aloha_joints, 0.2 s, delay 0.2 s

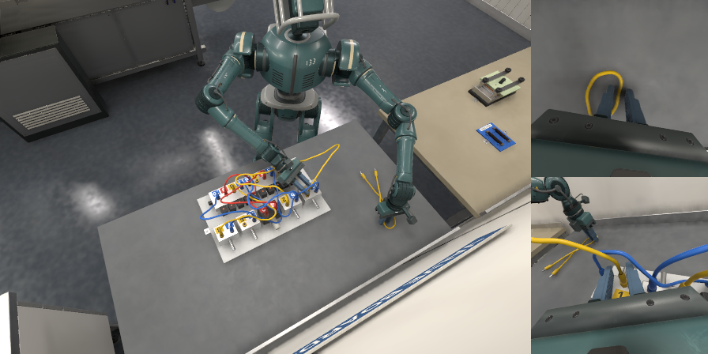R joints 99 16 -127 94 -33 -19 -42, 547 98 993, 50 79 -37, 84 -54 0, 23. L joints 79 45 -92 51 -94 69 25, 610 430 894, 17 5 -98, 31 -95 0, 20. Torso joints 428. Base. Camera 1060 -34 1955, -50 -4 -87, -10 100 1
[1.386, 0.777, -1.597, 0.884, -1.647, 1.204, 0.440, 0.19, 1.723, 0.271, -2.214, 1.634, -0.571, -0.327, -0.739, 0.21, 0.428, 0.000, 0.000, 0.000]

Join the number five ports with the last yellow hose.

[1.384, 0.775, -1.598, 0.881, -1.647, 1.202, 0.439, 0.00, 1.727, 0.269, -2.217, 1.634, -0.566, -0.326, -0.740, 0.29, 0.428, 0.000, 0.000, 0.000]
